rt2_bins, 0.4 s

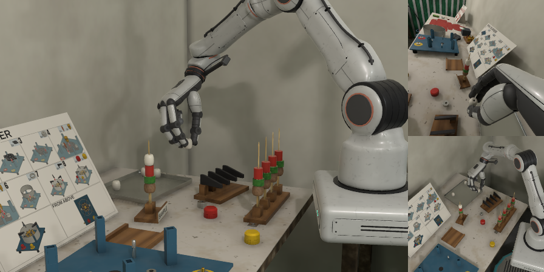R 533 -272 169, -21 24 -95, 74 67 1, 17, tips 21 47 177, 34 84 178, 9 85 178, -14 58 87, -30 57 79. Base. Camera 278 1291 522, 13 -97 -21, -99 -13 0

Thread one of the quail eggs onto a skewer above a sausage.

0 77 171 163 128 128 162 251 128 128 128 128 128 128 128 128 128 128 128 128 128 128 128 128 128 128
